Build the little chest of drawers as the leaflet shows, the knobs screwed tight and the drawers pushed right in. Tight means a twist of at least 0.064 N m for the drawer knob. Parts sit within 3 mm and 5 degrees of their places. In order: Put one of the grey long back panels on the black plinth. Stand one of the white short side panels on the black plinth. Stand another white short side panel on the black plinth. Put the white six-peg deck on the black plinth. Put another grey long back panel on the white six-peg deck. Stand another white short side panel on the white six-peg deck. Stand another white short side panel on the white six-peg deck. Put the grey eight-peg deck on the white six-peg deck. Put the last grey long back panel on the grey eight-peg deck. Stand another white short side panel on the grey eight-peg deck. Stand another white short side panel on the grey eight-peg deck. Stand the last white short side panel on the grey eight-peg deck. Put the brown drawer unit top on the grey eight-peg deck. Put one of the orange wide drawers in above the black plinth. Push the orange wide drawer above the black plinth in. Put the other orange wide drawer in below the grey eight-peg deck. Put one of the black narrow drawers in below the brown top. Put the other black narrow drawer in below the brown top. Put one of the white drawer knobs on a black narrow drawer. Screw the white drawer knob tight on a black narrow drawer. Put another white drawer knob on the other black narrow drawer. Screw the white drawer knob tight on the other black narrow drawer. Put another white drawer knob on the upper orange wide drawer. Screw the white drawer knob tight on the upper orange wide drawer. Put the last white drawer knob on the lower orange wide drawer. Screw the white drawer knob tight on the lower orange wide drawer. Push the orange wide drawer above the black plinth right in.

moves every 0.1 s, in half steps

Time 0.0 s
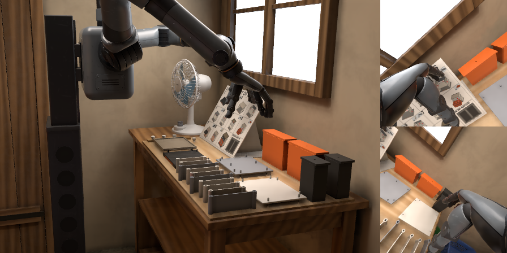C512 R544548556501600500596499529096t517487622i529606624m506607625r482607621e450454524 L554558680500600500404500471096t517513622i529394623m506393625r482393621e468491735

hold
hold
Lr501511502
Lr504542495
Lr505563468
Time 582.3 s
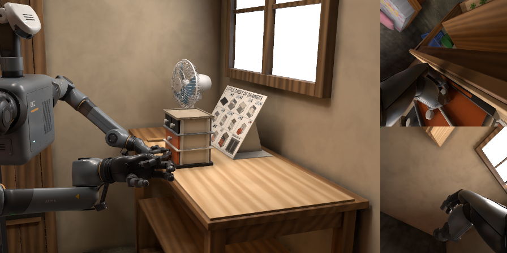C512 R481573477552488416583485554050t517514624i527580625m506580625r487540567e374569442 L477610656595499532470458586011t516468624i525440624m506441625r487458557e361548694

L500500498550502517500e516482501
L500500498552500515500
L502500502558498517500
L501500504561498520500
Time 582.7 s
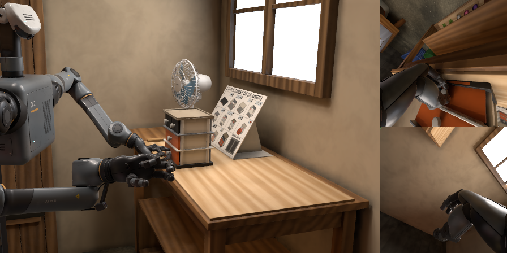C512 R481573477552488416583485554050t517514624i527580625m506580625r487540567e374569442 L477609656595499531478425563011t517468624i525440624m506441625r487458557e368539694

L501500506565498522500
L501500506571498524500
L501502506580498526500
L500508508586498529500
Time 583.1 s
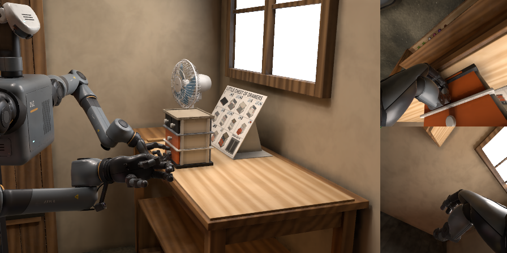C512 R481573476552488415583485553050t517514624i527580625m506580625r487540567e374569442 L477608655595500531497400509009t518467624i525438625m506445624r487458557e376542694

R503500507 L499512514576498525500t499489497i499507498m500501499r500499499
R504500509 L500512516559496519500
L502510517537496510500t500490497i499507498m500498499
hold
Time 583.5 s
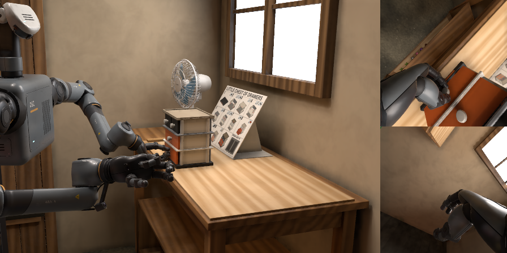C512 R481574477552488416583485553050t517514624i527580625m506580625r487540567e374570442 L476608655595502531510403477008t518467624i525438625m506448623r486457556e382553693

L505508515
hold
Lt500493498i500505498m500498500
R502500502 L505508513t500498499i500502499m500499500
R502500500 Lt500501500i500499500
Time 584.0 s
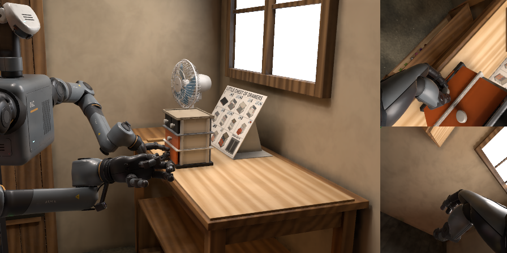C512 R481574477552488416583485554050t517514624i527580625m506580625r487540567e374569442 L476609655595502532510403476008t518467623i525437625m506449622r486457556e382554693

Lt500501500m500497500
Lt500501500i500498500m500495501
Lt500502500i500497500m500494501
Lt499506500i501494500m500485503r500501502
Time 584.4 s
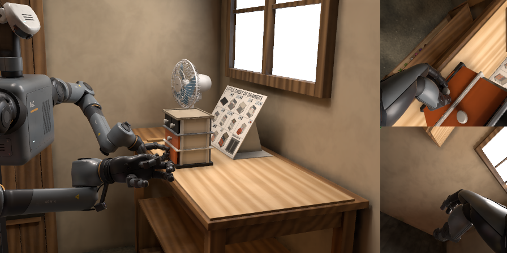C512 R481573477552488416583485554050t517514624i527580625m506580625r487540567e374569442 L476609655595502532510404476011t518470624i525434625m506451620r486457556e382554693

Lt499506500i500497500m500480504r500502506
L507508514t499504500m500476504r500503506
Li500501500m500474504r500502506
Lt499504501m500473505r500500505
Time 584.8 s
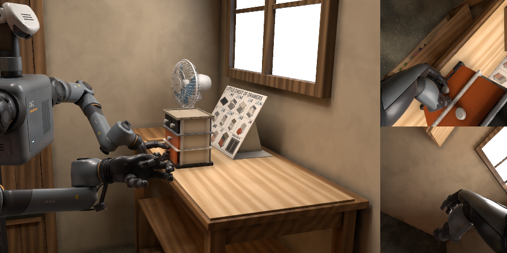C512 R481573476552488416583485554050t517514624i527580625m506580625r487540567e374569442 L476607655595502532510404476016t517471623i525431625m506445620r487460564e382554693

Lt499506501m500471505
L505518515505498497500t499507501i500502499m500470505
Lt499508501i500503499m500468505r500500501
L501520515499498496500t499510501m500467504
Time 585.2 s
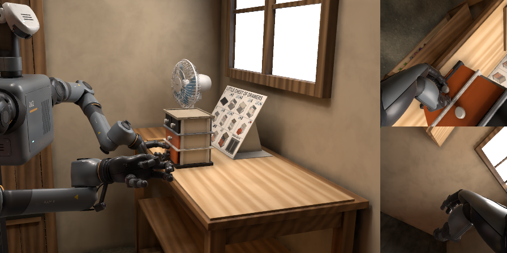C512 R481573476552488416583485554050t517514624i527580625m506580625r487540567e374569442 L476607655595501532509403476018t517470623i526431625m506440623r487460566e382553693

R505500505 L495522513480498489500t499511501i500504499m500467503
L490524510457498482500m500467502
L489524506436498476500t500511502
L494524501424498471500t501504501i500503500m500471502
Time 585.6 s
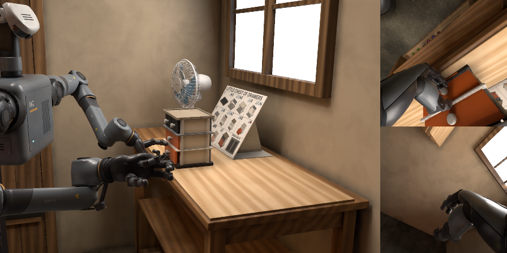C512 R481573477552487416583485554050t517514624i527580625m506580625r487540567e375569442 L474607657595500532498400505031t516480624i525434624m506432624r487460566e376543694

L499522496424500473500t501495500i500501500
R504504499 L503518495429500476500t501493499
L505514495435500478500t500494499i500499500m500480501e469510501
R502502498 L505510495437500478500t500497500m500485501e456540505
